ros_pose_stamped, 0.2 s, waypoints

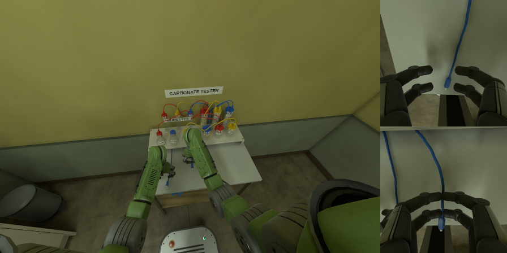R 517 -78 77, 0 0 -100, 0 -100 0, 0, tips 19 -9 132, 18 5 132, -18 5 132, -18 -11 132. L 457 104 41, 0 1 -100, 0 -100 -1, 38, tips 19 27 131, 18 -27 131, -18 -27 131, -18 27 131. Base. Camera 113 -12 831, 68 -9 -73, -13 -99 0
right_pose: {position: {x: 0.5168, y: -0.0778, z: 0.0768}, orientation: {x: -1.000, y: 0.002, z: -0.001, w: 0.001}}
right_gripper: {position: 0.0000}
right_thumb: {thumb_x: 0.0188, thumb_y: -0.0090, thumb_z: 0.1316}
right_index: {index_x: 0.0184, index_y: 0.0055, index_z: 0.1320}
right_middle: {middle_x: -0.0184, middle_y: 0.0049, middle_z: 0.1316}
right_ring: {ring_x: -0.0184, ring_y: -0.0110, ring_z: 0.1317}
left_pose: {position: {x: 0.4568, y: 0.1037, z: 0.0408}, orientation: {x: -1.000, y: 0.001, z: -0.001, w: 0.006}}
left_gripper: {position: 0.0381}
left_thumb: {thumb_x: 0.0185, thumb_y: 0.0270, thumb_z: 0.1308}
left_index: {index_x: 0.0184, index_y: -0.0271, index_z: 0.1306}
left_middle: {middle_x: -0.0184, middle_y: -0.0273, middle_z: 0.1306}
left_ring: {ring_x: -0.0184, ring_y: 0.0274, ring_z: 0.1306}
base: {forward: 0.0000, left: 0.0000, turn_left: 0.000}

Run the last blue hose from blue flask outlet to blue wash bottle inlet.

right_pose: {position: {x: 0.5196, y: -0.0832, z: 0.0795}, orientation: {x: -1.000, y: 0.002, z: -0.001, w: -0.003}}
right_thumb: {thumb_x: 0.0188, thumb_y: -0.0014, thumb_z: 0.1268}
right_index: {index_x: 0.0184, index_y: -0.0054, index_z: 0.1250}
right_middle: {middle_x: -0.0184, middle_y: -0.0056, middle_z: 0.1254}
right_ring: {ring_x: -0.0184, ring_y: 0.0010, ring_z: 0.1253}
left_pose: {position: {x: 0.4555, y: 0.0918, z: 0.0399}, orientation: {x: -1.000, y: 0.001, z: -0.001, w: 0.001}}
left_gripper: {position: 0.0383}
left_thumb: {thumb_x: 0.0184, thumb_y: 0.0268, thumb_z: 0.1309}
left_index: {index_x: 0.0184, index_y: -0.0271, index_z: 0.1305}
left_middle: {middle_x: -0.0184, middle_y: -0.0276, middle_z: 0.1307}
left_ring: {ring_x: -0.0184, ring_y: 0.0279, ring_z: 0.1306}
base: {forward: 0.0000, left: 0.0001, turn_left: 0.000}
